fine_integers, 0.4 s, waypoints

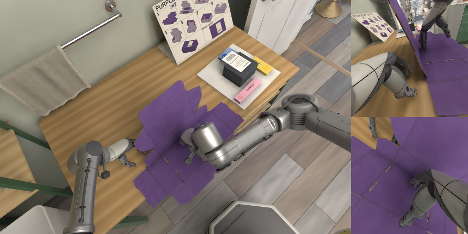R 546 -3 836, -29 -1 -96, 96 3 -29, 104, tips 9 -10 133, 24 113 135, 6 110 136, -11 113 132. L 674 192 829, -32 -16 -93, -33 94 -5, 45, tips 13 -20 135, 25 -81 136, 6 -81 135, -11 -82 131. Base. Camera 365 145 1627, 40 -21 -89, -62 -78 -9
54636,-260,83592,-20335,-21015,3097,10370,882,-977,13280,2446,11264,13472,628,11039,13575,-1128,11331,13159,67358,19154,82902,4527,-27513,1532,4519,1350,-1999,13464,2463,-8135,13553,626,-8141,13525,-1128,-8188,13144,0,0,0

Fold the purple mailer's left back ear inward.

53067,-1525,84266,-20264,-21311,2919,10370,865,-986,13275,2438,11283,13507,699,11286,13549,-1125,11328,13162,67429,19166,82837,4526,-27505,1532,4515,1357,-1991,13468,2530,-8153,13498,625,-8150,13529,-1128,-8216,13145,-5,5,3
